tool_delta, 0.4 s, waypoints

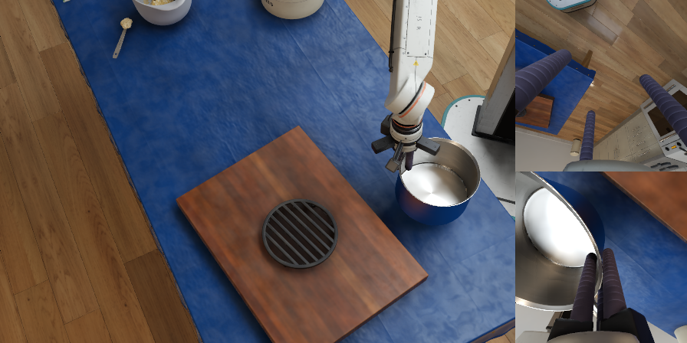R 270 1305 757, 8 99 -6, -92 6 -38, 13. L 771 1069 619, 0 100 -1, 94 0 -33, 116. Camera 1431, -5 87 50, 100 5 0

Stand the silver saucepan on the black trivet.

R472658470498503540488 L500500500500500500500
